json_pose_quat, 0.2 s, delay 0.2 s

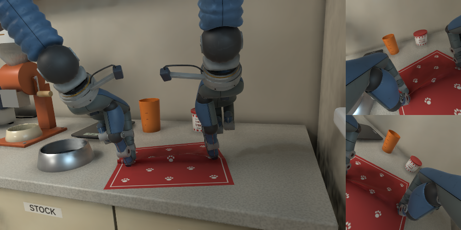R 810 -195 915, 1 -4 -100, 96 27 0, 0, tips 26 62 199, 31 82 200, 11 70 109, -19 66 97. L 745 29 906, 6 -23 -97, -96 -27 0, 0, tips 27 -51 197, 33 -74 197, 11 -72 101, -19 -69 90. Camera 111 -353 1189, 91 35 -24, 34 -94 -6
{"right": {"position": [0.810, -0.195, 0.915], "rotation": [0.017, 0.604, 0.797, -0.011], "gripper": 0.000, "thumb": [0.026, 0.062, 0.199], "index": [0.031, 0.082, 0.200], "middle": [0.011, 0.070, 0.109], "ring": [-0.019, 0.066, 0.097]}, "left": {"position": [0.745, 0.029, 0.906], "rotation": [0.072, 0.792, -0.599, 0.094], "gripper": 0.000, "thumb": [0.027, -0.051, 0.197], "index": [0.033, -0.074, 0.197], "middle": [0.011, -0.072, 0.101], "ring": [-0.019, -0.069, 0.090]}}

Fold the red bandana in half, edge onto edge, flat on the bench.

{"right": {"position": [0.818, -0.192, 0.917], "rotation": [0.016, 0.604, 0.797, -0.012], "gripper": 0.037, "thumb": [0.027, 0.026, 0.198], "index": [0.027, 0.118, 0.200], "middle": [0.011, 0.070, 0.118], "ring": [-0.018, 0.064, 0.107]}, "left": {"position": [0.745, 0.029, 0.913], "rotation": [0.070, 0.791, -0.600, 0.096], "thumb": [0.026, -0.053, 0.197], "index": [0.032, -0.076, 0.198], "middle": [0.011, -0.072, 0.102], "ring": [-0.019, -0.068, 0.091]}}
